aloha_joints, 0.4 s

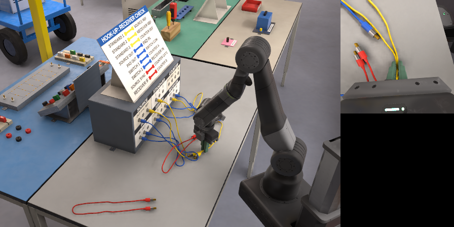R joints -38 33 112 0 35 -65, 383 172 12, 0 0 -100, -97 -24 0, 6. Torso joints 452. Camera -656 863 1136, 72 -36 -60, -44 -90 0
[-0.667, 0.579, 1.951, -0.002, 0.612, -1.141, 0.06, 0.452]

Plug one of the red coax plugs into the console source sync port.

[-0.663, 0.572, 1.950, -0.001, 0.620, -1.146, 0.00, 0.451]
